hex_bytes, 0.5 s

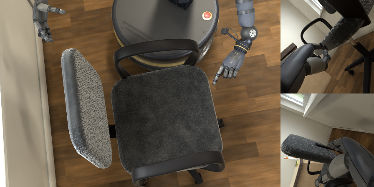R -449 1488 790, 77 -6 -63, -56 39 -73, 96, tips 15 -12 123, 21 106 124, 4 106 125, -13 107 122, -28 104 102. L 198 1871 700, -22 78 -59, 52 61 61, 0, tips 33 -78 95, 29 -110 122, 5 -40 64, -10 -38 59, -22 -37 55. Camera 2254, -8 94 32, 100 9 0

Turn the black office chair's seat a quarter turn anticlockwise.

80080080080080080000080080080080080080080080080080080080080080080090379780C816863861FFF800800800800800800800800800800800800800800800
